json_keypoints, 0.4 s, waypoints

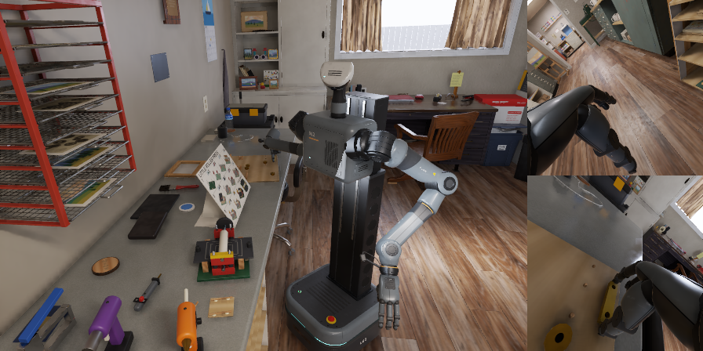R -170 -752 774, -2 -2 -100, -73 -69 3, 50, tips 16 1 124, 28 92 126, 6 44 69, -13 41 61. L 240 435 634, 0 0 -100, -71 -70 0, 96, tips 17 13 122, 29 -106 123, 6 -107 125, -18 -107 121. Base. Camera 1055 927 1568, -51 -76 -41, -82 57 -4
{"right": {"points": [-167.4, -749.5, 893.5, -144.2, -727.7, 772.7, -195.0, -775.7, 774.5], "thumb": [16.1, 1.3, 123.8], "index": [27.6, 91.7, 125.6], "middle": [5.6, 43.6, 68.9], "ring": [-13.3, 40.7, 61.0]}, "left": {"points": [240.2, 435.9, 753.7, 198.7, 394.6, 633.9, 281.2, 476.2, 633.5], "thumb": [16.9, 12.7, 121.9], "index": [29.1, -106.0, 123.5], "middle": [5.6, -106.9, 124.6], "ring": [-18.0, -107.0, 121.0]}, "base": [0.0, 0.0, 0.000]}

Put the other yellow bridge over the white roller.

{"right": {"points": [-167.4, -749.1, 910.0, -149.7, -732.6, 789.3, -189.7, -770.4, 790.8], "thumb": [17.7, 15.7, 124.3], "index": [26.7, 77.9, 126.5], "middle": [5.6, 43.7, 64.0], "ring": [-13.3, 41.7, 57.3]}, "left": {"points": [240.3, 435.9, 753.7, 198.9, 394.6, 633.9, 281.4, 476.2, 633.4]}}
